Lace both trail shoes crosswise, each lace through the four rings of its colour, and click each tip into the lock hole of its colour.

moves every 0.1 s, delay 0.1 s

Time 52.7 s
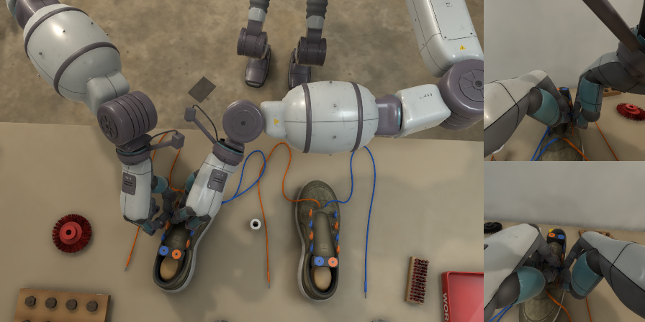C574 R457734286533593485458501409000t524549634i528566636m509555593e380680412 L463729284446579469501537593000t518456655i527438654m509444579e608700339

Rt501502498i501495497m500499496
Rt501504499i501495498m500500496
Rt501505498m500500496
Ri501495498m500500497
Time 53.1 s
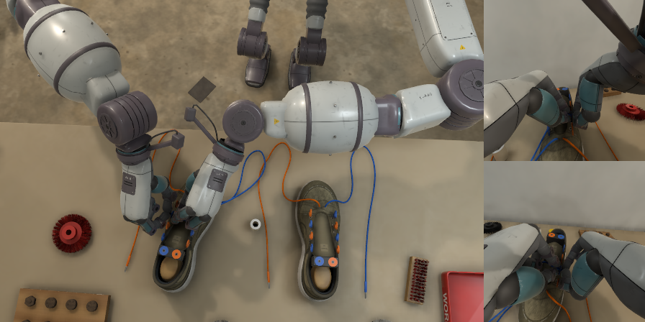C574 R457734286533593485458501409000t524548633i528565635m509554589e380680412 L463729284446579469501537593000t518456655i527438654m509444579e608700339

Rt501506497i501494497m500500497
Rm500500496 Lt505484495i501508497m500501503
Rt501504498i501496497m500500496 Lt504495498i499496500m500500507
Rm500500496 Lt504502498i498488501m500501513
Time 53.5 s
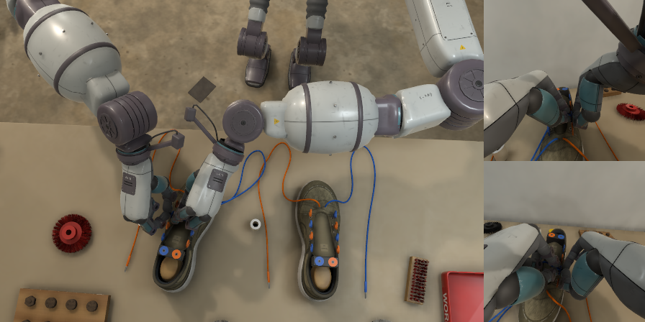C574 R457734286533593485458501409000t524548633i528565636m509554585e380680412 L463729284446579469501537593000t518456654i527438654m509444579e608700339

Rm500501497 Lt504503499i498486502
Rt500504498 Lt504503499i497483500
Li498494499m500500502
Rm500501498 Li499500499m500500501
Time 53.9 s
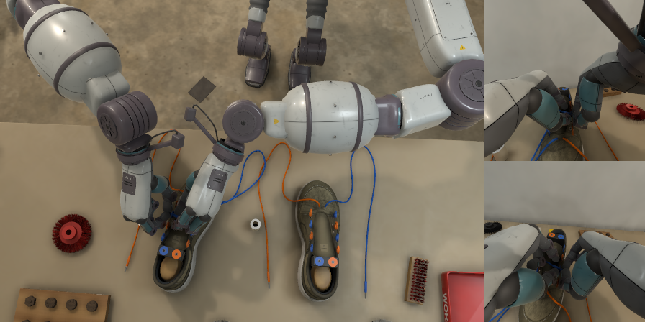C574 R457734286533593485458501409000t525549633i528565635m509555580e380680412 L463729284446579469501537593005t522459653i524422656m509445592e608700339

Ri500495497
Ri501495497 L502498500i500503500
Rt501505498 L504496500
Ri501494497 L506494501t499500501i500501500
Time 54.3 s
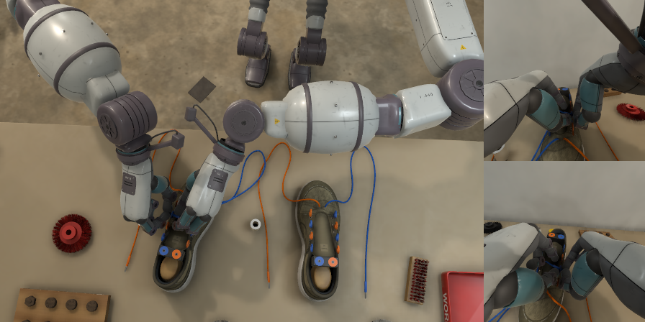C574 R457734286533593486458501409000t524549633i528565635m509556579e380680412 L464729284446579469501537593004t522459653i524425655m509445593e609700339

R499500501 L508493501
R497500501500500501500 L508492501t499499500e508492502
R495500502t501506497 L507493501
R493500503501500501500 L507493502
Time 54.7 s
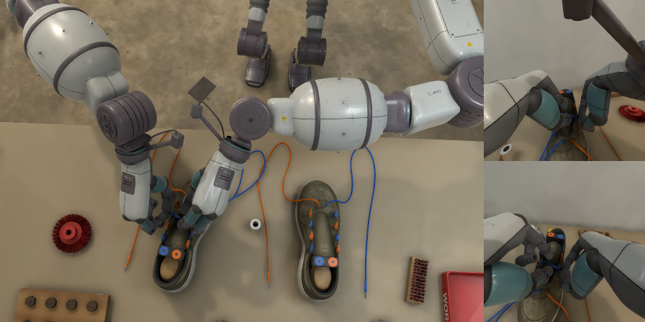C574 R456734286533593486458501409000t524548633i528565636m509556578e380680412 L466726285446578469501538593004t521459654i524425655m509445593e612698340

R492501503501500501500 L507495501
R493500502501500502500i501494496 L507494501
R494500502i501493496 L506494501
R495500502 L505495501
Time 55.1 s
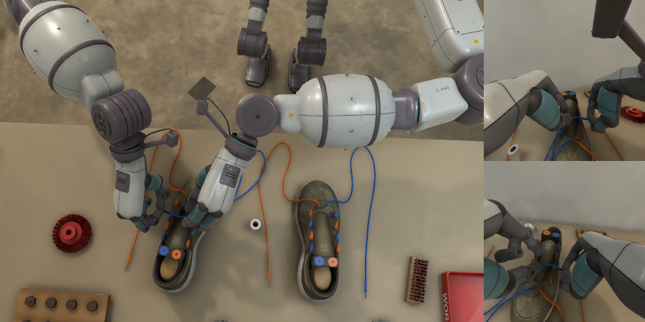C574 R453734288531594487458501409000t524548633i528565636m509556578e379680414 L470723285446578469501537593003t521458653i524425655m509445593e615696340

R496500501t501507497 L503497501
hold
hold
Rt501507496
Ri502492495
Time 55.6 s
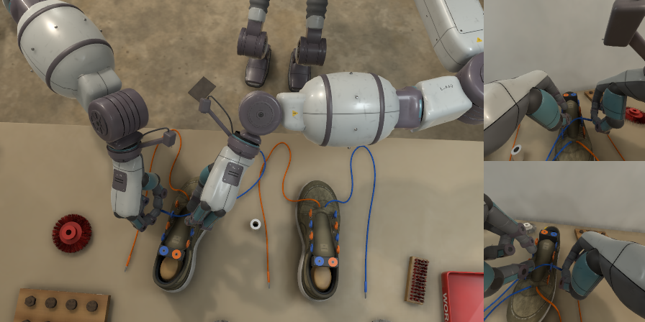C574 R452734288531594487458501409000t524549633i528565636m509556578e378680415 L471722286446579469501537593003t521458653i524425655m509445593e616696341

R500500501
R499500501t501508496
R497501501
R494502501
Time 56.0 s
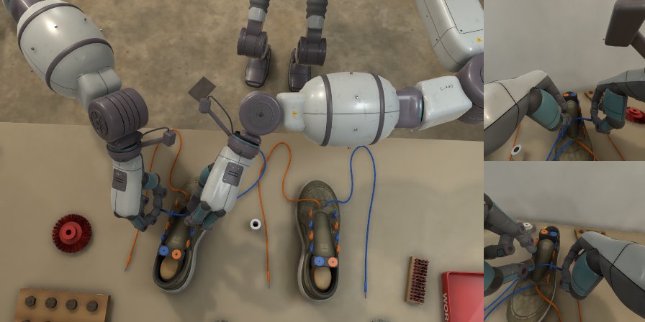C574 R451734288530594487458501409000t525549633i529565636m509556578e378680415 L471722286446579469501537593003t521458653i524425655m509445593e616696341

R492502502500500501500i501491495
R490500502
R489498501501500502500
R489494499502499506500
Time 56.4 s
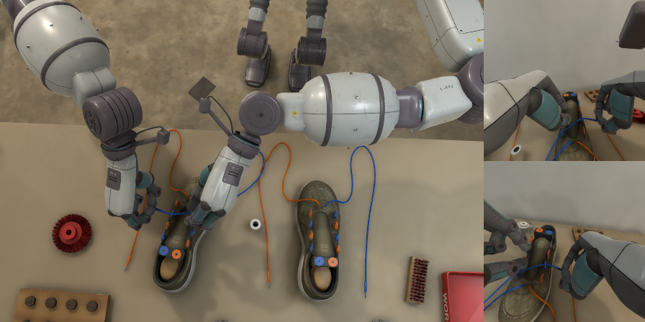C574 R447734289529595487458500409000t524549633i529565636m509556578e377681417 L471722286446579469501537593003t521458653i524425655m509445593e616696341

R489490497503497510500
R489486496503496514500e509481491 L501500499
R488484496504495517500e511479489
R488481495504495518500
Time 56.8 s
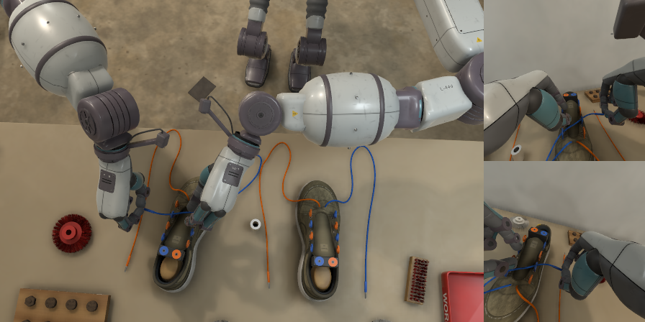C574 R442730288514599492463498407000t524549633i529565636m509556578e379676415 L471722285446579469501537593003t521458653i524425655m509445593e616696341

R488481495504495518500 L501498500501500500500
R486475495504496517500t502509495i501491494 L507494498503501498500
R484466496503497515500 L515489495504502495500e512481504
R482454496501497513500e506487498 L525482492507504493500e519471508
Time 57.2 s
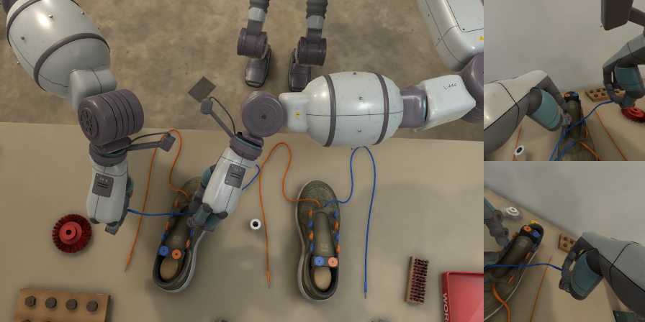C574 R434720286489599498470495405000t524549633i528565636m509556578e384668410 L473720285448581472503535594003t521458653i524425655m509445593e617694341

R479446497500498511500e503490500 L532476490509506491500e521469509
R477443496499499510500e503494499 L535473489510506490500e520467511
R477443496499499510500e504493498 L535475489511506489500
R476444496499499510500e505494496 L535474488511507489500
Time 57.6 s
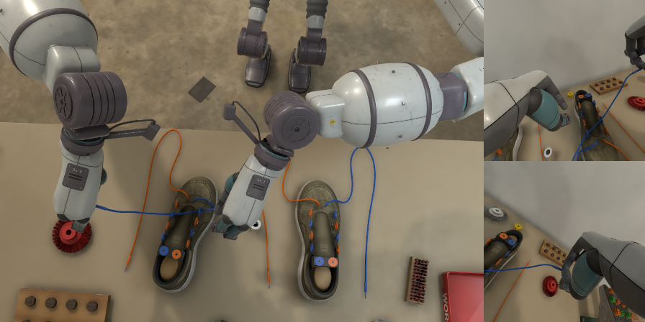C574 R425696284473596497474490404000t524549633i528565636m509556578e386663410 L487711281458590486514521597003t521459653i524425655m509445593e625682345

R479443496499499510500e507491495 L535474488511507489500
R488447496500498510500e511485493 L537475489510505490500
R502452496499498509500e514479493 L538476490508504492500
R525462497499499508500e518486485 L542478492505503495500
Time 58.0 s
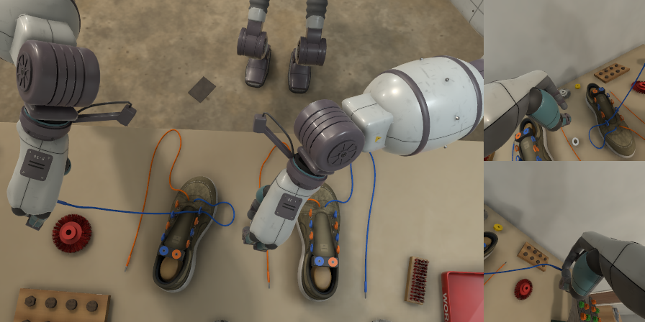C574 R417672283460592496478486403000t524549633i528565636m509556578e389659408 L503701277472596504525504597003t521459653i524425655m509445593e630672348

R545471498499499507500e524489476 L545478494
R557477498500499506500 L546479495
R561478499500499506500 L546481495
R561483500499499504500 L543482495
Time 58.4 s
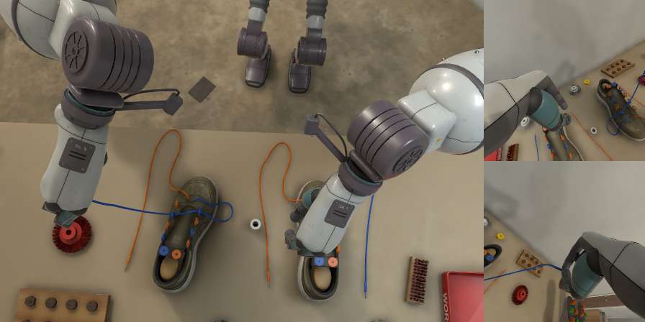C574 R436660282452587494481483403000t524549633i528565636m509556578e398653400 L523691274475597507527500596003t521459653i524425655m509445593e639669353

R559491501499499503500 L539484496
R556504502498498501500 L531489495e516499510
R554515503497498499500 L525494494e511499507
R552521504496498497500 L522496494e509499506
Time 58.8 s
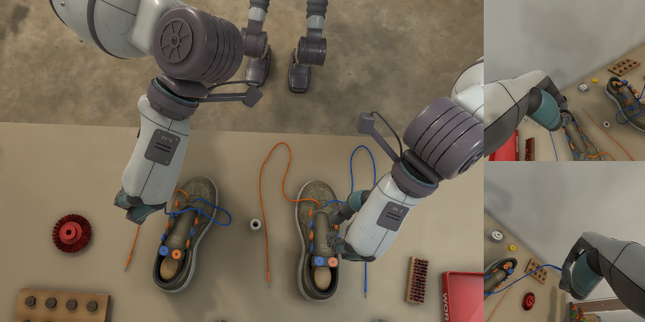C574 R459657282449585491484480403000t524549633i528565636m509556578e411646391 L537685272474596507527500596003t521459653i524425655m509445593e648670358

R553524505496498497500 L521497494
R553524505496498497500 L521497494
R551524503496498496500 L520498494501500499500
R543530496496498495500 L516500493502500499500
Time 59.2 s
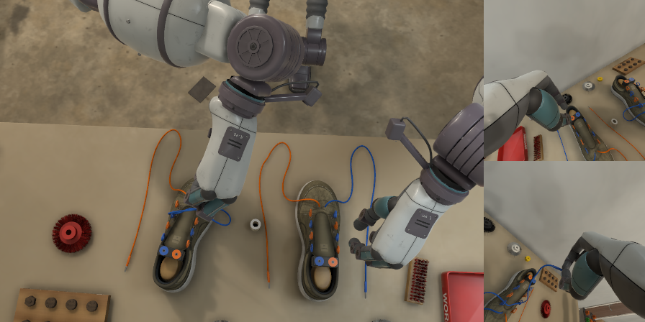C574 R485668284453587483486474405000t524549633i528565636m509556578e419648384 L548684269475597507527500596003t521459653i524425655m509445593e652670361

R532536488495497494500 L510502492504500499500
R519543478493497492500 L505506491506500498500
R512547471492498490500 L501508491507500498500
R508549469491498489500e496529491 L501510491508500498500
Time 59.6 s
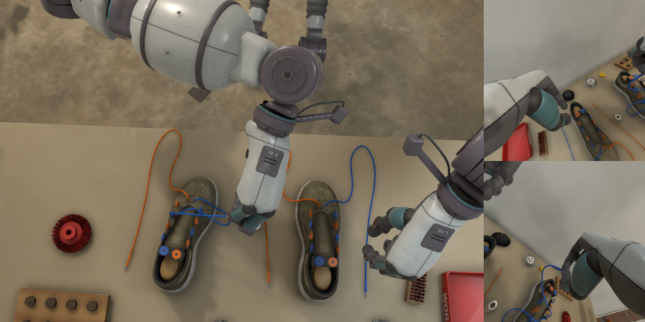C574 R497681279461588475487468406000t524549633i528565636m509556578e423656377 L552685267476596512527494596003t521459653i524425655m509445593e651671360

R507548469491497490500e494527494 L500510491508500497500
R504544474491497491500e492529496 L494510493508500497500e481496490
R497540481492497492500 L485511495507500498500e478495488
R487533491493498493500 L471515498507500498500e474497487
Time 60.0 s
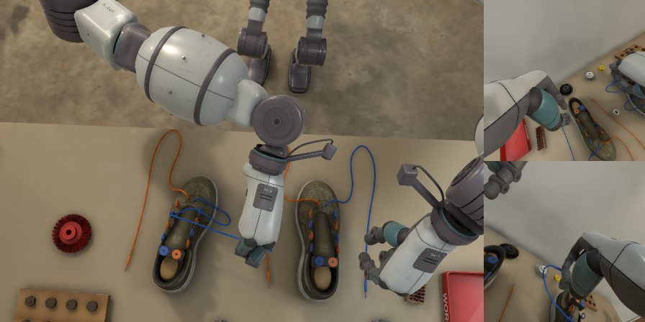C574 R502704265476589462484458411000t524549633i528565636m509556578e421669374 L551689263480595526526480594003t521459653i524425655m509445593e644670355

R477527500495499495500 L459520501507500498500
R473522506495499496500 L451521503506500498500
R473518507496499496500 L450519504506499499500
R476515508497499498500 L455519504506498501500e470505488
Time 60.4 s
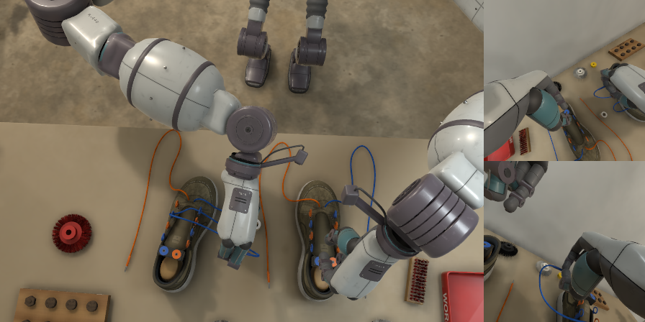C574 R492715265483587454482452414000t524549633i528565636m509556578e412679378 L533698264482592535526470592003t521459653i524425655m509445593e631671349

R479511507 L461518503505496505500e478507491
R483507507500500501500 L468516502504494509500e491513494
R486503507501500502500 L471515502503493511500e498517496
R487502508501500503500 L473516501503492512500e501516497
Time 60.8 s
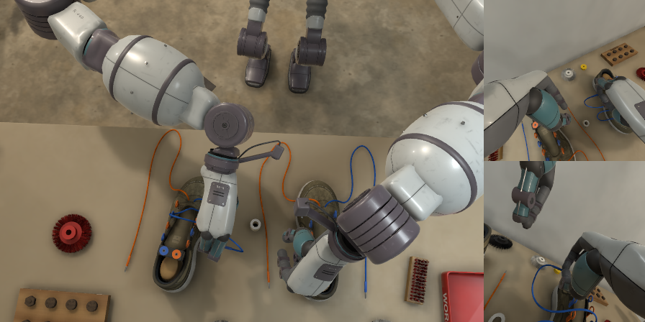C574 R484720268484587453483450415000t524549633i528565636m509556578e403683384 L516705266472587541522465591003t521459653i524425655m509445593e621674344

R486500508501501503500 L472514502503492512500
R485503508502501502500 L472517503504492512500
R486501506502500502500 L472516502504492513500
R487502506501500503500 L473517502503492512500
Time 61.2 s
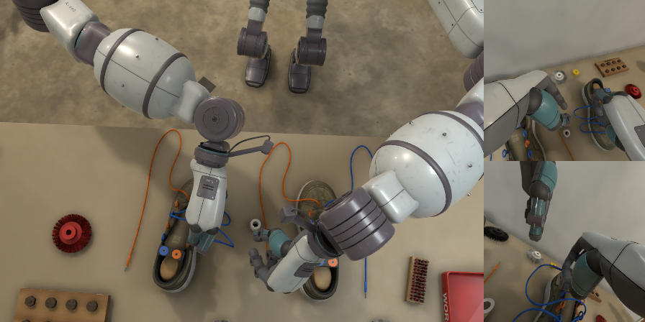C574 R478720271480587454484451414000t524549633i528565636m509556578e399682388 L502711267453578541518463591003t521459653i524425655m509445593e620681343

R488501507501500503500 L474515502503493511500
R491501506 L476512504502495509500e496512497
R494501503 L479510505502496506500e496506498
R497501501500500501500 L482507506
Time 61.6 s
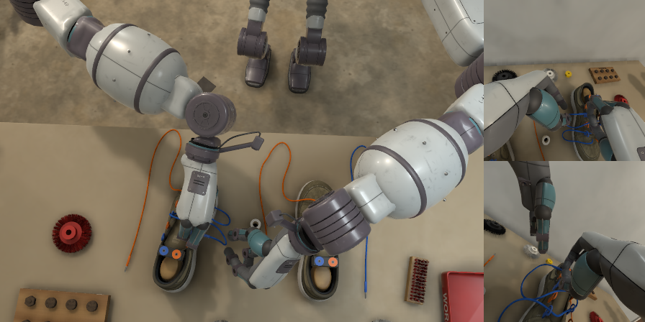C574 R473721274478587455486452414000t524549633i528565636m509556578e396682391 L491717268439569539515462591003t521459653i524425655m509445593e620689342

L485507506
L491503504
hold
L500500500
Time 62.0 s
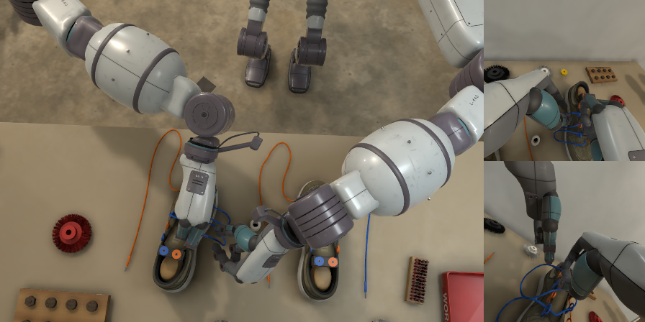C574 R472721274477586455486452414000t524549633i528565636m509556578e395682391 L485719270437568539515461591003t521459653i524425655m509445593e617690341

hold
hold
R500500500 L497501501
L495501502
hold
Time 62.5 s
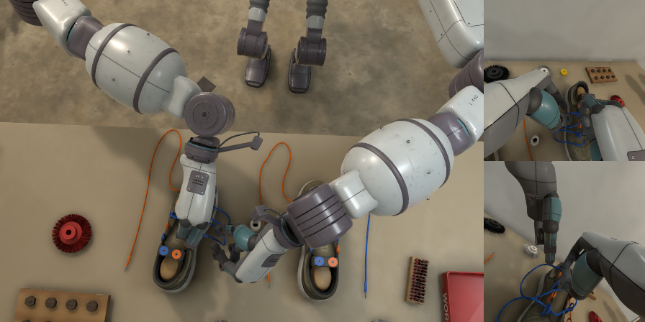C574 R472721274477586455486452414000t524549633i528565636m509556578e395682391 L485719270437568539515461591003t521459653i524425655m509445593e617690341

L499500500
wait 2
L498501501
L496501501
L494502502499500500500
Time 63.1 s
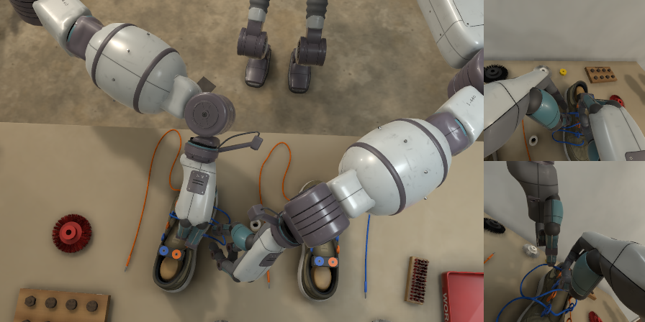C574 R473721274477586455486452414000t524549633i528565636m509556578e395682391 L484719271437568539514461591003t521459653i524425655m509445593e616691341

L492503503
L492503504
L493503503500501500500
L495503502
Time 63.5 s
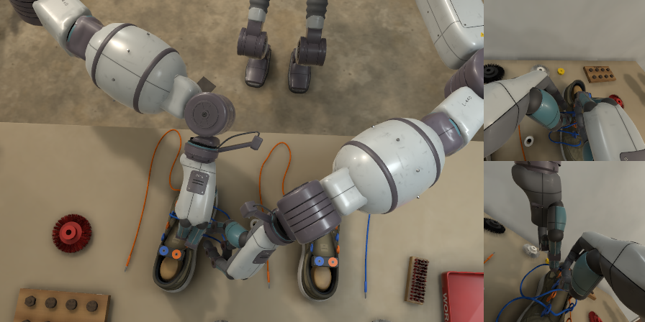C574 R472721274477586455486452414000t524549633i528565636m509556578e395682391 L481721272437568538515462591003t521459653i524425655m509445593e615691340

L497502501
hold
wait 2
L500500500t500497500i501504500
Lt500496500i501506500
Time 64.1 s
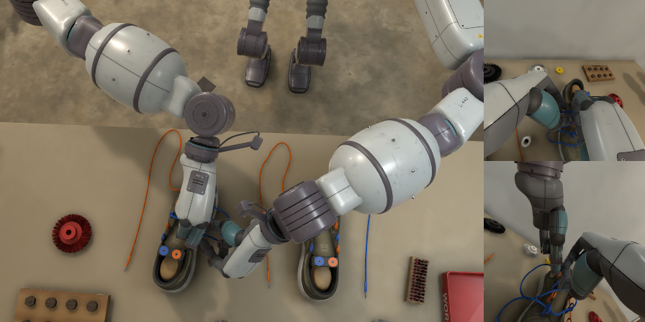C574 R472721274477586455486452414000t524549633i528565636m509556578e395682391 L479721273438568539515462591003t521459653i524425655m509445593e614692340

Lt500496500
Lt500496500i501506500
Rt503509495 Lt500496500i501505500
Lt500501500i500502499
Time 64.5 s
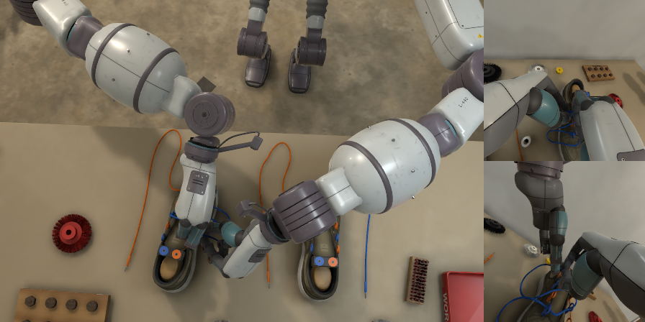C574 R472721274477586455486452414000t524549633i528565636m509556578e395682391 L479721273438568539515462591000t521455653i525430655m509445593e614692340

Lt501495498i501506497m500500499
Lt501490496i501511495m500501496
Lt501486495i502514495
Lm500500496
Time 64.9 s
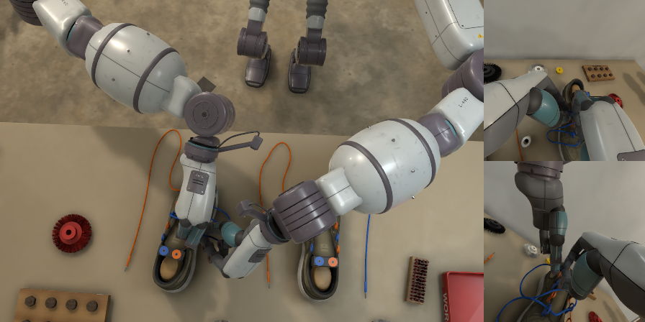C574 R472721274477586455486452414000t524549633i528565636m509556578e395682391 L479721273438568539515462591000t522454653i525433655m509446592e614692340

Lm500500496
Lm500500496
Lm500500496
hold
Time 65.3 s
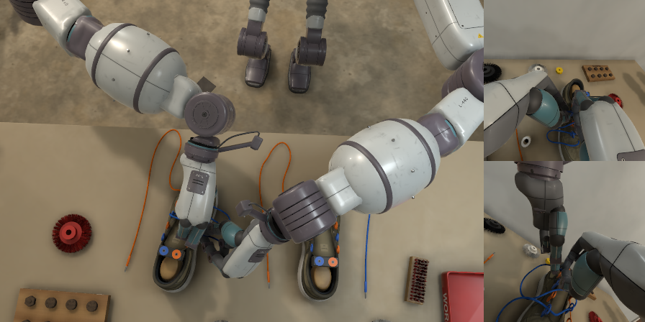C574 R472721274477586455486452414000t524549633i528565636m509556578e395682391 L479721273438568539515462591000t521453652i525433655m509446586e614692340

Lm500500496
Rt502504498i501495497
Rt500500501i500499500 Lm500500496
Rt500499500i500501500
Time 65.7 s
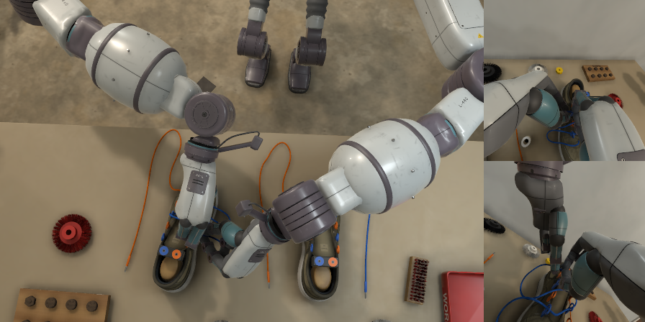C574 R472721274477586455486452414000t524548633i528565636m509556578e395682391 L479721273438568539515462591000t521453652i525433655m509446582e614692340

Rt500499500 Lm500499498
Rt500499500i500502500
Rt500498500
Rt500494500i499505500m500500501
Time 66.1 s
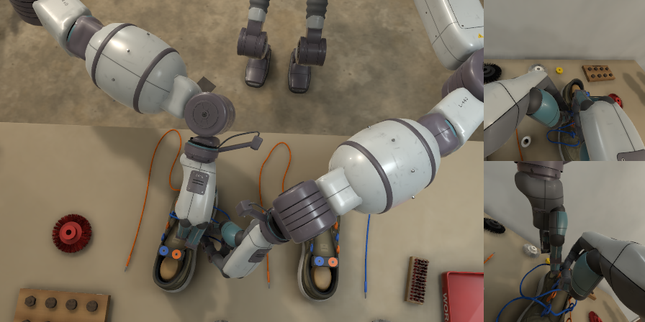C574 R472721274477586455486452414000t524547634i528566636m509556578e395682391 L479721273438568539515462591000t521453652i525433655m509445579e614692340

Rt500492500i499509500m500499506
Rm500500507
Rt500498500i499505500m500500507
Rm500500507
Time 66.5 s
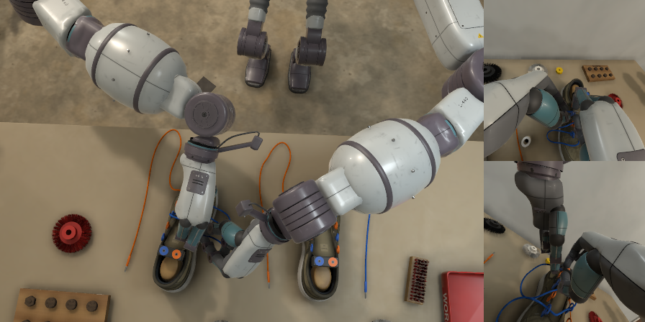C574 R472721274477586455486452414002t524541634i527572636m509555582e395682391 L479721273438568539515462591000t521453652i525433655m509445579e614692340

Ri500500499m500499506
R500499501m500499505
R498497502t500501500m500499503
R496496504 L500501500
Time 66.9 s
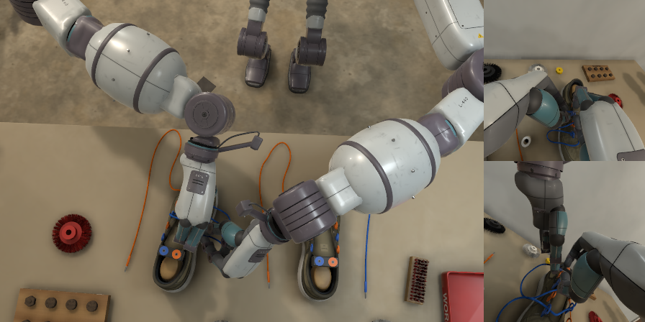C574 R472721274477586455486452414004t524540634i527575635m509555590e395682391 L479721273438568539515462591000t521453652i525433655m509445579e614692340

R493496506500500499500 L500504500
R489499508500500498500 L501508500
R486503509499501497500 L502513500500499500500
R488506509499501497500 L502515500e504503501
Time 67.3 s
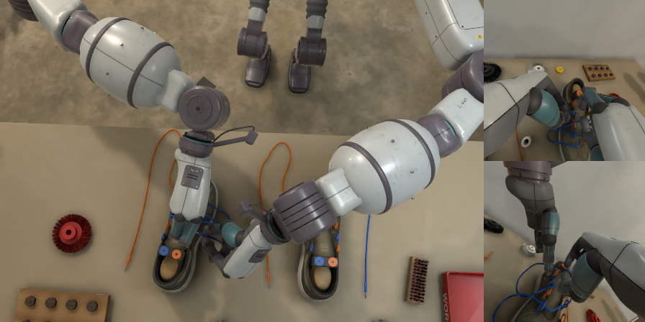C574 R470719276478587455486452414003t524541634i527575635m509554592e392682395 L479723273438568539515462591000t521453652i525433655m509445579e614693340

R491506506499500497500 L501515501
R495504503 L500511501
R498504501 L500509500
R500503499 L500504499
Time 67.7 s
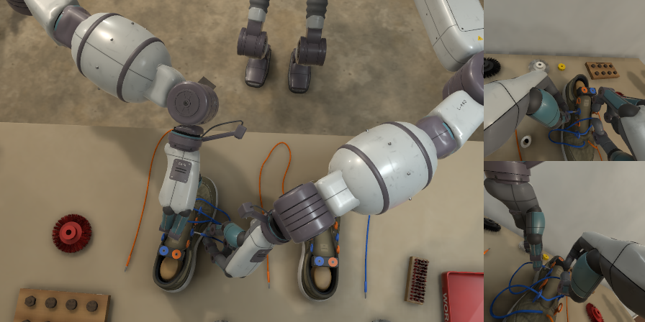C574 R466722279481587454483451414003t524541634i527575635m509554592e388684399 L480729273437568538515462591000t521453652i525433655m509445579e615695340

hold
hold
hold
R501501500499501499500 L499499500
R502503499498502499500 L498499500500501499500
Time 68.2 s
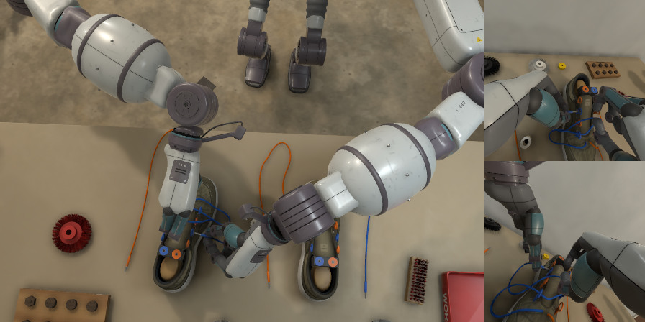C574 R466722279481587454483451414003t524541634i527575635m509554592e388685399 L480730273437568538515462591000t521453652i525433655m509445579e615695340

R502505498498503500500 L495499500500502499500
R502507497 L493498500500502499500
R503507496499501500500 L491498502
R502507496 L490497503500501500500
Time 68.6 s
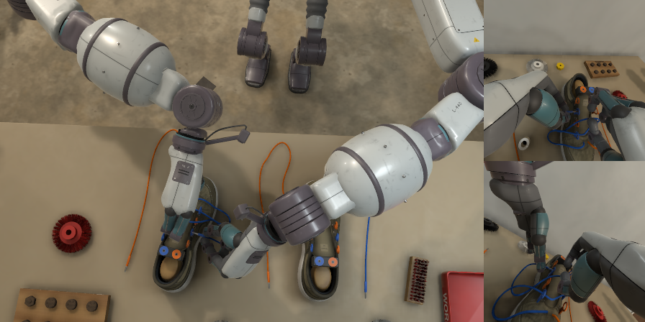C574 R466724278480586453480449416003t524541634i527575635m509554592e389686397 L478730273439569540516462591000t521453652i525433655m509445579e613695340

R502507496 L491497503
R502507495 L493498502
R502506496 L496499501
R501504497
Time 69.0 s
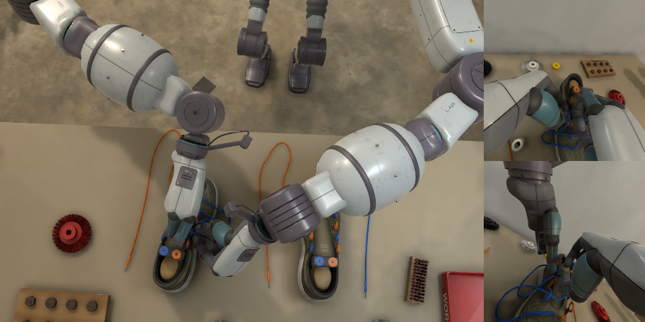C574 R467727276480586452480449416003t524541634i527575635m509554592e391688395 L474728274439569540517462591000t521453652i525433655m509445579e610694339

R500502499
hold
hold
hold
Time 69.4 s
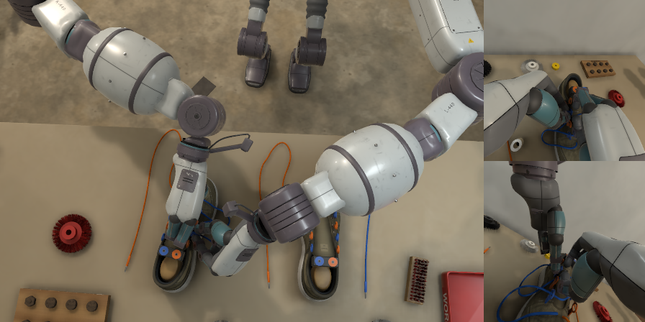C574 R468729275480586452480449416003t524541634i527575635m509554592e391689395 L474728274439569540517462591000t521453652i525433655m509445579e610694339

hold
Rt500502499i500499500
Rt500505500i501495501
hold
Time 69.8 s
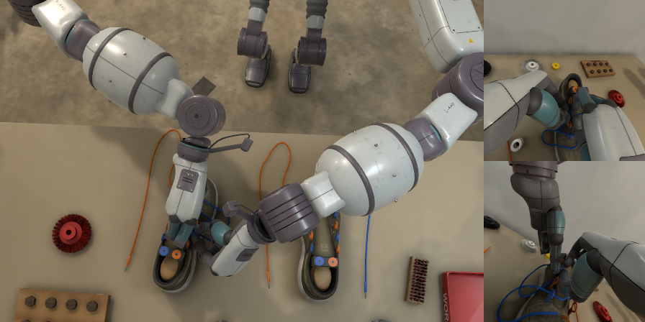C574 R468729275480586452480449416003t524541633i527575635m509554592e391689395 L474728274439569540517462591000t521453652i525433655m509445579e610694339

Rt500504500i501495500
Rt500503500i500494500
Rt500503500i500494500
Rt500504500i501495499
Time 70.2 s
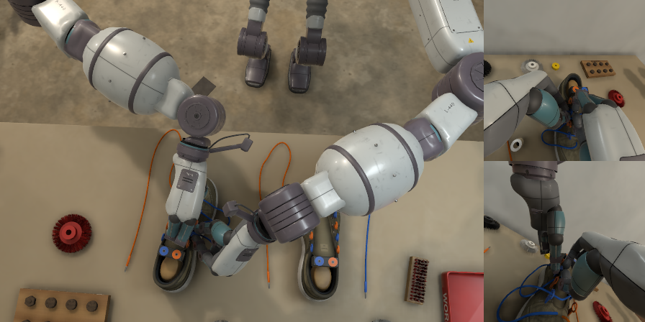C574 R468729276480586452480449416000t524547633i528569636m509554592e391689395 L474728274439569540517462591000t521453652i525433655m509445579e610694339

Rt500504499i500499499
Rt501502498i501496498
Rt501502498i501495498m500500497
Rm500500496
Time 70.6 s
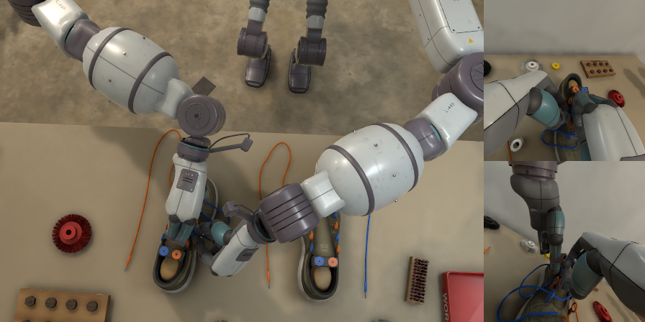C574 R468728276480586452480449417000t524549634i528566636m509554592e391688395 L474728274439569540517462591000t521453652i525433655m509445579e610694339

Rt500504498
Rt500505498i500495497m500500496
Rm500500496
Ri501495497m500500496 Lt502489496m500499500
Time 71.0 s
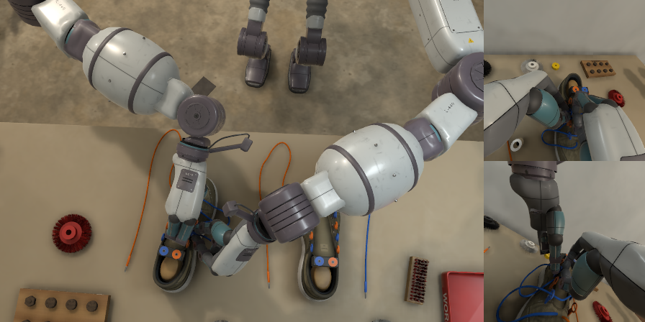C574 R467728275480586452480449417000t524548633i528565636m509554588e391688395 L474728274439569540517462591000t521453652i525433655m509445579e610694339

Rt501505497m500500496 Lt501494498i501506497m500500502
Rm500500496 Lt501502500i500497499m500501508
Rt501506497m500500496 Lt500505501i499492500m500501513
Lt501505501i499492501
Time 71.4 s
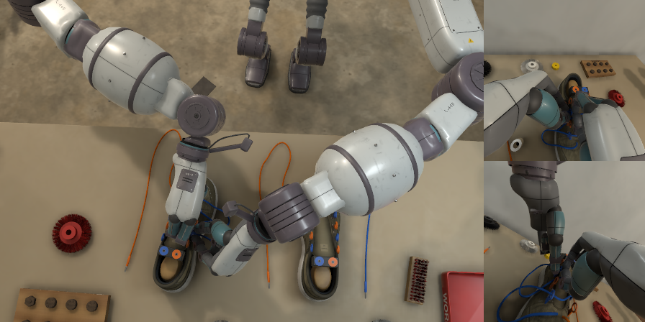C574 R467728276480586452480449417000t524548633i528565636m509554583e391688395 L474728274439569540517462591000t521454652i525432654m509445582e610694339

Rm500501498 L500500500t501505501
Rm500501498 Lt500502500m500500502
L502499499
L505498497
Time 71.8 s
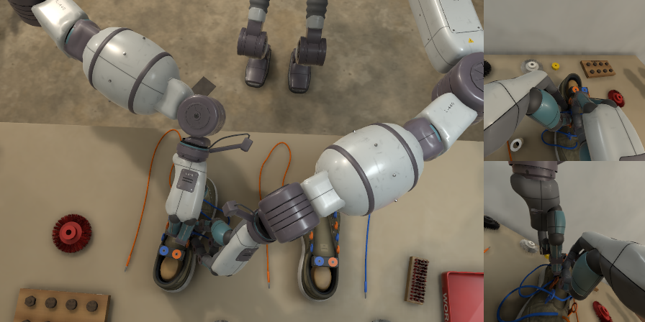C574 R468729276480586452480449416000t524548633i528565636m509555580e391689395 L474728274439569540517462591004t522459653i524425655m509446592e610694339

L508496496499500500500i500501500
R499499500500500501500 L509495496
R497498501501499502500e499493502 L509495496e505496501
R495497501502499503500 L508496496e504496501
